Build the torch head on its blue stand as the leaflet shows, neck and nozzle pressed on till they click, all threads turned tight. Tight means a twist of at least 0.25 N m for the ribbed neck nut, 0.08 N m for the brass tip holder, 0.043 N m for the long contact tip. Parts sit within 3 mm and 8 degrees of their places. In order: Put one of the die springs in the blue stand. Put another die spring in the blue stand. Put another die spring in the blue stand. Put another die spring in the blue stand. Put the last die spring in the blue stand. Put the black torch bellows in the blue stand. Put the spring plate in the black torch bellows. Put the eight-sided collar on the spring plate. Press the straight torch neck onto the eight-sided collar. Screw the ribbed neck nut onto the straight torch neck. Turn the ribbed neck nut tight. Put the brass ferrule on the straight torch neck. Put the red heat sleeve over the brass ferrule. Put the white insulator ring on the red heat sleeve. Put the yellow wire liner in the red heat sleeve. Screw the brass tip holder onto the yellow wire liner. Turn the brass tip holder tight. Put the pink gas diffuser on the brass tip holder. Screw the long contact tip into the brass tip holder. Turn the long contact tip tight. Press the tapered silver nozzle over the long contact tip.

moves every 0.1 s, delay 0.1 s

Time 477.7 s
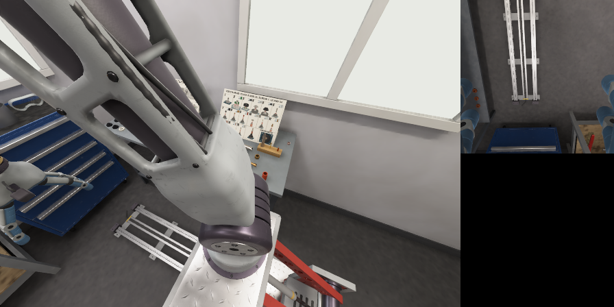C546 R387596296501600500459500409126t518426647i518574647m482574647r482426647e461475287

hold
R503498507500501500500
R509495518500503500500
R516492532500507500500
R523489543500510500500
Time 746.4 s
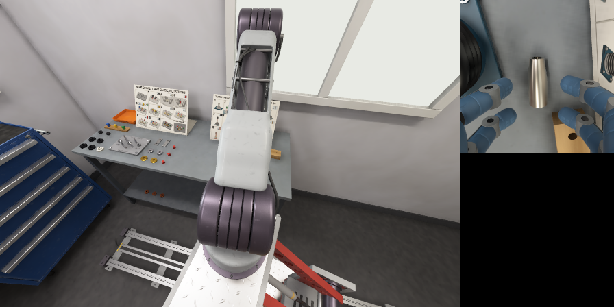C546 R526665419500600500541500591047t518468646i518531646m482531646r482469646e518519373

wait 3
R501501500
hold
R500501500
hold
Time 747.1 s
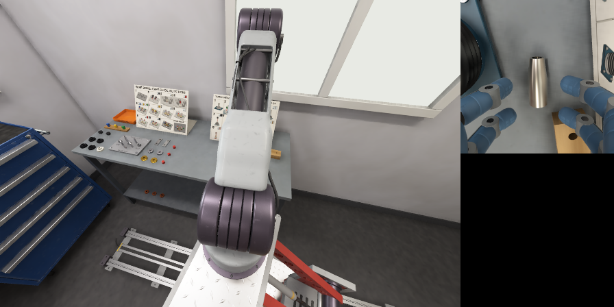C546 R527665419500600500541500591047t518468646i518531646m482531646r482469646e518519373

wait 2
R500504501500499500500t501503500i500497500m500497500r500503500
R500508501t501504500i500495500m500496500r500505500
R500513501500499500500t500504500m500496500
R500515500500499500500t500504500i500495500m500496500r500505500
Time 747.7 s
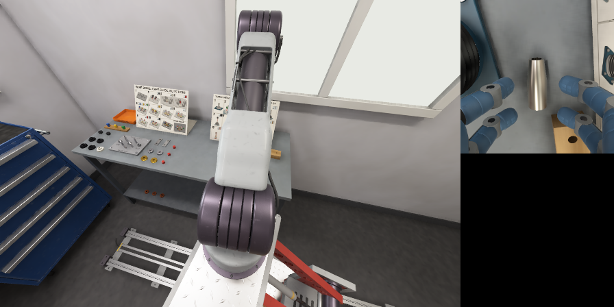C546 R526667419500600500541500591042t519471646i518529646m482529646r482471646e518521373

R500516501t500504500i500495500m500496500r500505500
R500514500t500504500i500495500m500496500r500505500
R500511501t500504500i500495500m500496500r500505500
R500507500t500504500i500495500m500496500r500504500
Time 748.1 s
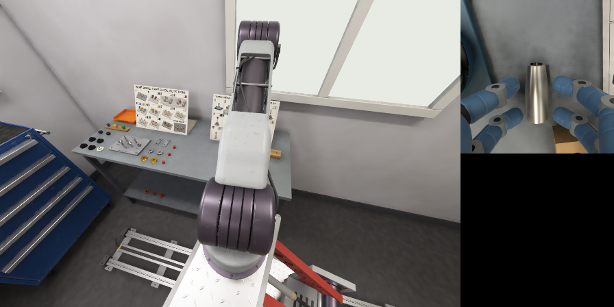C546 R526673419500600500540500592031t519476646i518523646m482524646r482477646e519526376

R500504500t500504500i500495500m500496500r500504500
R500502500t500504500i500495500m500496500r500505500
R500501500500501500500t500504500i500501500m500501500r500499500
Rt500504500r500499500
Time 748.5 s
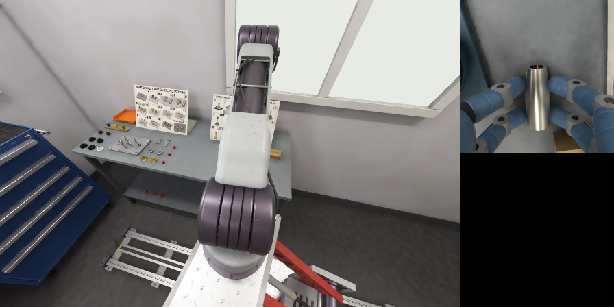C546 R526675419500600500540500592022t519481646i518518647m482520646r482481647e519527377

Rt500503499i500492498m500493498r500507498
R500501500t500509496i500479492m500481494r500519493
Rt500516492i500469486m500472488r500528487
Rt500518491i500470485m500472487r500529486
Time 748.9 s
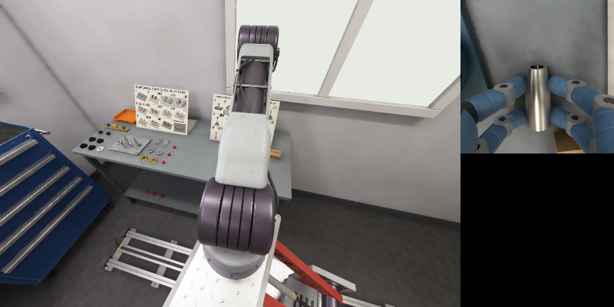C546 R526675419500600500541500591018t519483646i518517646m482519646r482482646e519527377

R500498500t500518492
R500489500i500472486
R500477499
R500462499
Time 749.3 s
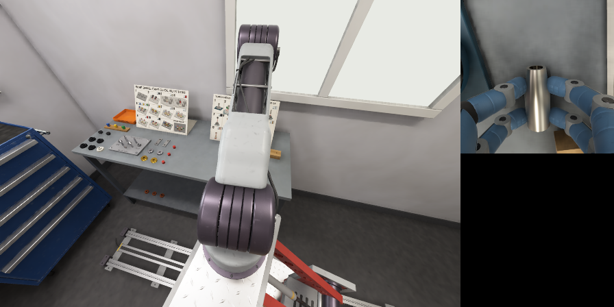C546 R526672419500600500541499591017t519484645i518517646m482518646r482482646e519524375

R499452499500500501500
R498446498498499506500
R498447497496497512500
R499453496496496517500
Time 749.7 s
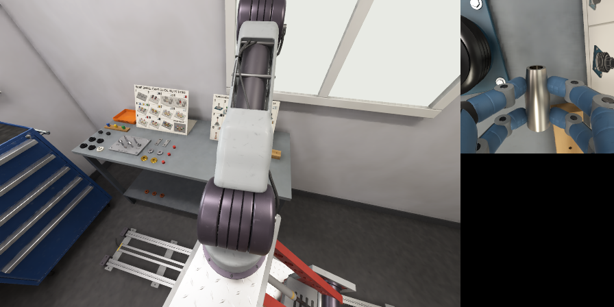C546 R526655419497600500540501592017t519484645i518517646m482518646r482482646e518512368

R498459496498496519500
R498466496500497520500
R498470496501497520500
R498474495502497520500
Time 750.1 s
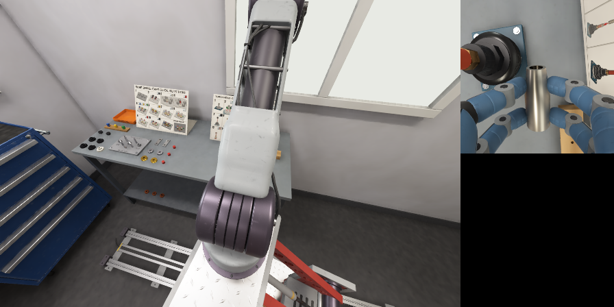C546 R524637417473596496534513593017t519484645i518517646m482518646r482483646e525504360

R497476495503497520500
R497479494504498519500
R497480494505498519500
R497481493506499519500
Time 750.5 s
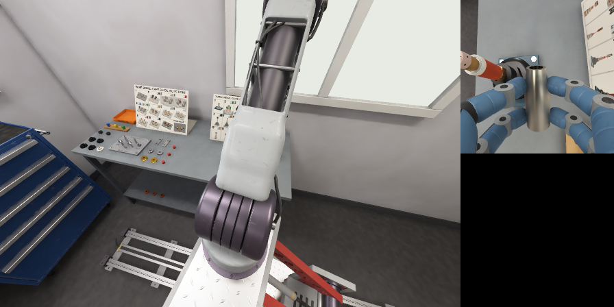C546 R522627415448585499526517595017t519484645i518517646m482518646r482483646e532502356

R496483493507499519500
R495484492508500519500
R494485491508500519500
R494486490508501518500
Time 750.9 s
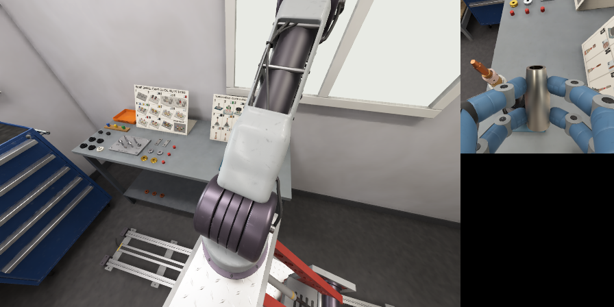C546 R519618412425565507520513597017t519484645i518517646m482518646r482483646e540503353

R492487489508502518500
R491488488508503518500
R491489488508503517500
R490489488508504517500
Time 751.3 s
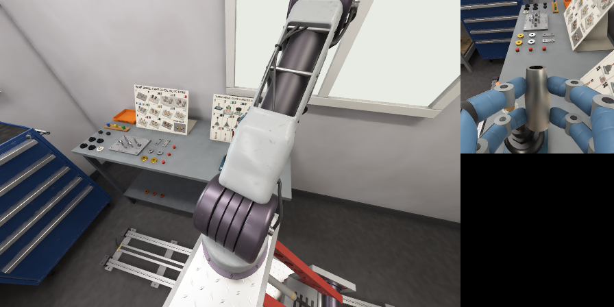C546 R516612408412546515521507598017t519484645i518517646m482518646r482483646e544505353

R489489487508505517500
R488488485508506517500
R488488485507507516500
R488489485506507514500
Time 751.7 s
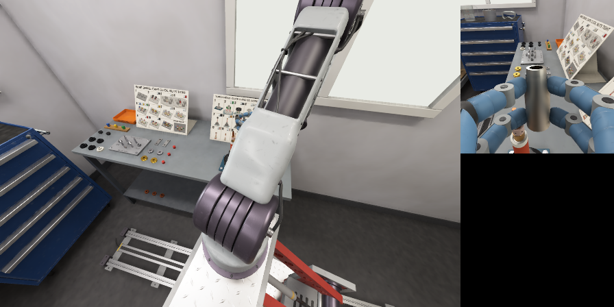C546 R511607403406521526527501596017t519484645i518517646m482518646r482483646e548507353

R488493486504507512500
R491500489502506510500
R495506494501504507500
R498506497
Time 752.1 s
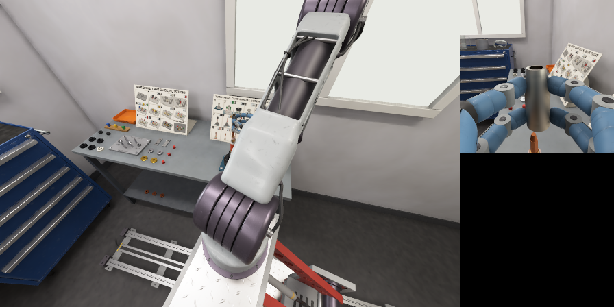C546 R506603398407503537537501593017t519484645i518517646m482518646r482483646e550510354

hold
R500500500500500501500
hold
hold
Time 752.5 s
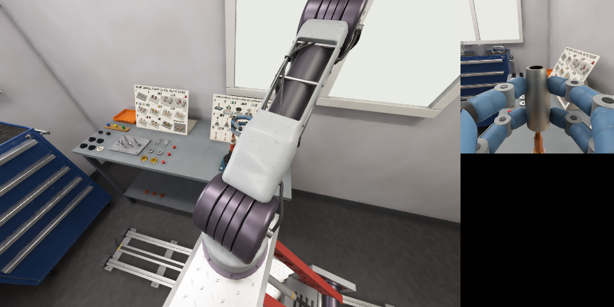C546 R506605397408499538538501592017t519484645i518517646m482518646r482483646e552512355

R498505499
R498510499
R498513500
R500513500
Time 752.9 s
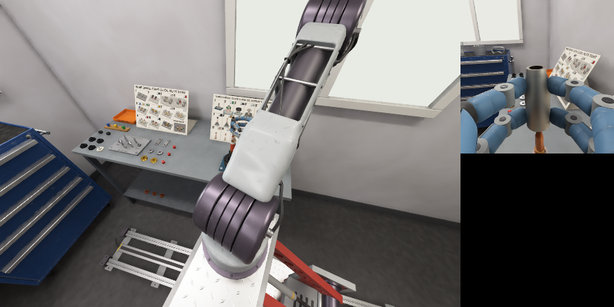C546 R505607397408499538538501592017t519484645i518517646m482518646r482483646e552514356

R500514500
R500513500
R500511501
R500508500
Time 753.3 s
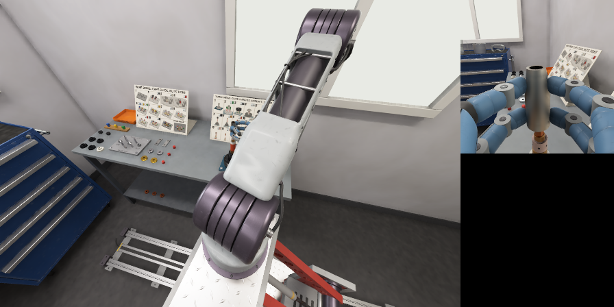C546 R505612397408499538538501592017t519484645i518517646m482518646r482483646e554519359

hold
R500501500
hold
hold
hold
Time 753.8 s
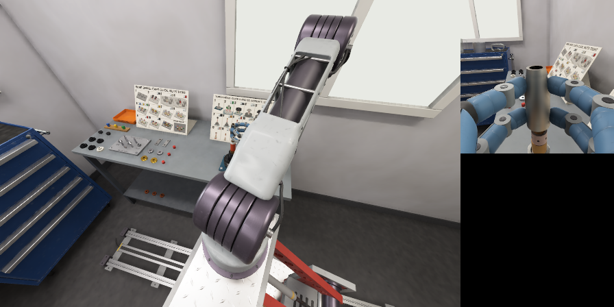C546 R505615397408499538538501592017t519484645i518517646m482518646r482483646e554521360

R500501500
R501503500
R501504500
R500503500
R500503500
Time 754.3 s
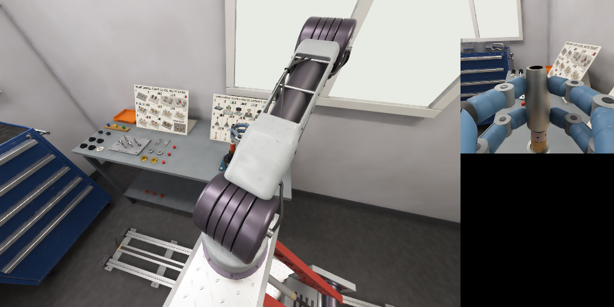C546 R505616397408499538538501592017t519484645i518517646m482518646r482483646e555522360

R500504500
R500505500
R500505500
R500505500
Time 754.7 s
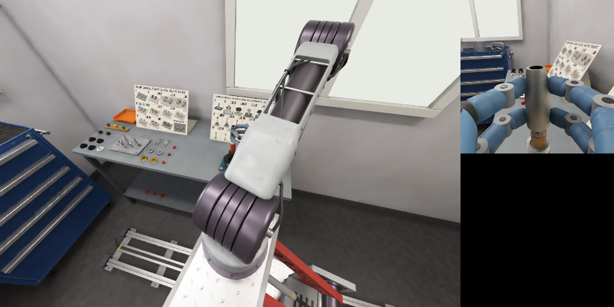C546 R505618397408499538538501592017t519484645i518517646m482518646r482483646e555524361

R500505500
R500505500
R500505500
R500505500
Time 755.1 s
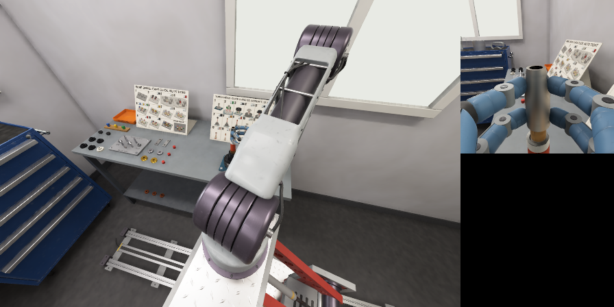C546 R505620397408499538538501592017t519484645i518517646m482518646r482483646e556526362

R500504500
R500502500
hold
R500500500
hold
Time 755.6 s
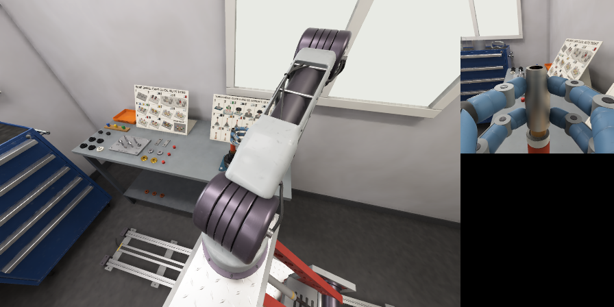C546 R505621397408499538538501592017t519484645i518517646m482518646r482483646e556527362

R500501500t500521490i500467483m500468484r500533482
R500503500t500524488i500462478m500463480r500538478
R500506500t500525487i500462477m500462479r500539477
R500507500i500462477
R500506500
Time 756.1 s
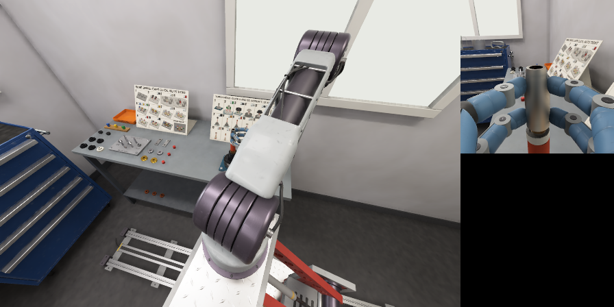C546 R505622397408499538538501592016t519484645i518516646m482518646r482483646e556528363

R500506500
R500506500
R499507500
R500506500
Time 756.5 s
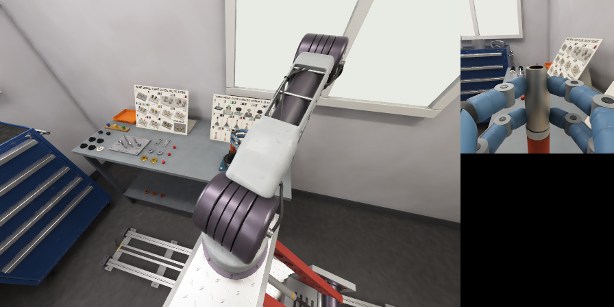C546 R505624397408499538538501592016t519484645i518516646m482518646r482483646e557530363

hold
hold
R500502500
R500500500
R500499500
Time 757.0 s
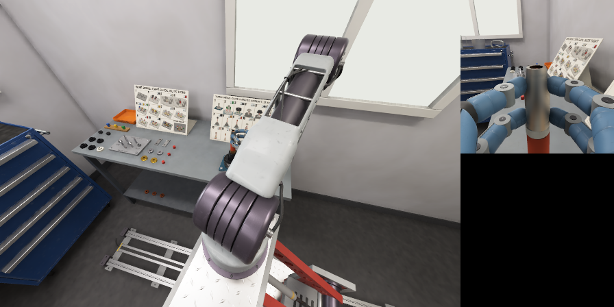C546 R505624397408499538538501592016t519484645i518516646m482518646r482483646e557531364

R500498500
R500498500
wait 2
R500500500
hold
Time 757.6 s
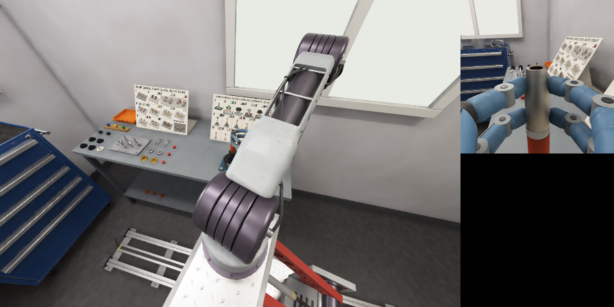C546 R505624397408499538538502592016t519484645i518516646m482518646r482483646e557530363

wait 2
R500499500t500516493i500475488m500476489r500526488
R500499500499500500500t500503499i500495499m500495499r500505499
Rt500499500i500501500m500500501r500500501
Rm500500499r500499500
R499499500499500501500t500500499m500500499
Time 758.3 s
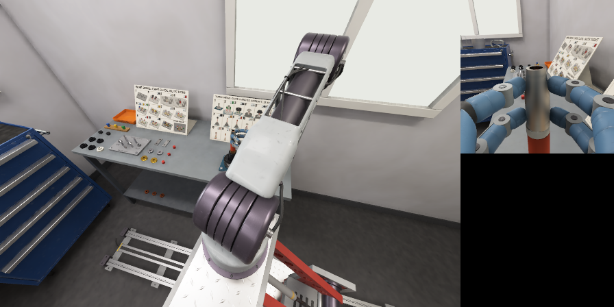C546 R505624397408500538538502592020t519482646i518518647m482520647r482481647e557530363

Rt500500499i500500499m500500499r500500499
R500499500t500497500i500503500m500503500r500497500
R502498499499500500500t500491501i500510500m500508500r500491500
R510497496501500500500t500487501i500513500m500512500r500489500
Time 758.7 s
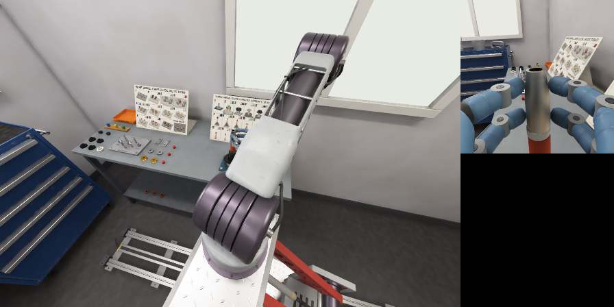C546 R505624397408499538538504592025t519479645i518520646m482522646r482479646e557530363

R520495492502500499500i500511500r500490500
R531490488502500499500
R535485485
R534482486
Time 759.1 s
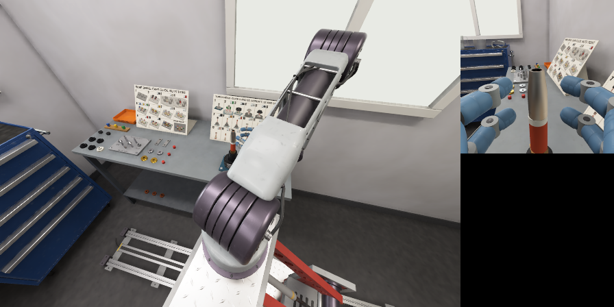C546 R517619392408499539539501592048t519468646i518532646m482533646r482468646e564526355

R528482488
R522485491
R516489494
R508494497
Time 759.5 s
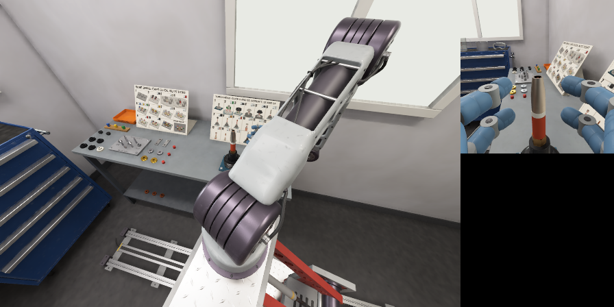C546 R526614388408499539539501592049t519468646i518533646m482533646r482467646e568522349

hold
R500500500
hold
hold
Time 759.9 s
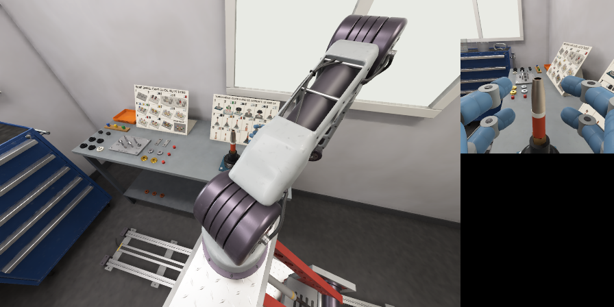C546 R527613388408499538538501592049t519468646i518533646m482533646r482467646e569521348

hold
hold
hold
hold
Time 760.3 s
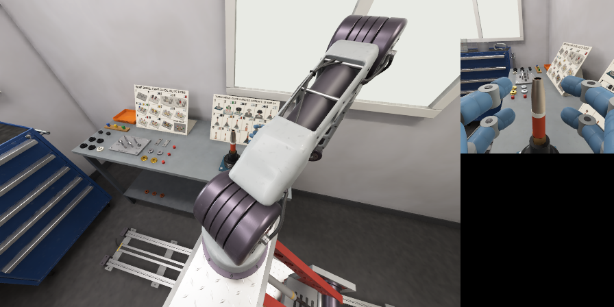C546 R527613388408499538538501592049t519468646i518533646m482533646r482467646e569521348

hold
hold
hold
hold
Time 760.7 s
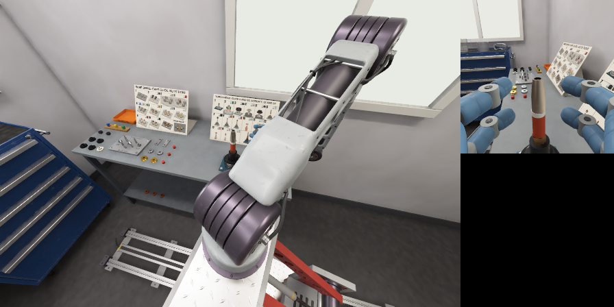C546 R527613388408499538538501592049t519468646i518533646m482533646r482467646e569521348

done
